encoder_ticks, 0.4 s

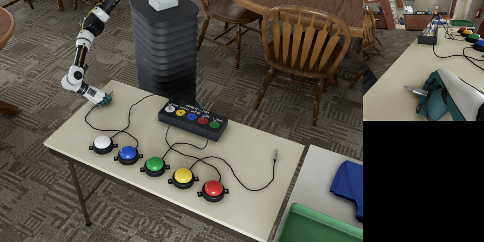R joints -2 56 47 114 -82 -66, 231 -510 -2, -25 53 -81, 91 42 0, 5, tips 18 32 106, 18 60 108, 6 43 73, -10 40 65, -21 39 59. Torso joints 387. Base. Camera 1786 -992 1315, -62 38 -68, 52 85 0
2030,2682,2581,3344,1116,1297,5,18,32,106,18,60,108,6,43,73,-10,40,65,-21,39,59,387,0,0,2048

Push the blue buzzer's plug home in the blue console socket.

2037,2677,2572,3337,1109,1299,0,18,41,102,20,51,103,6,43,70,-10,40,62,-21,39,56,386,0,0,2048
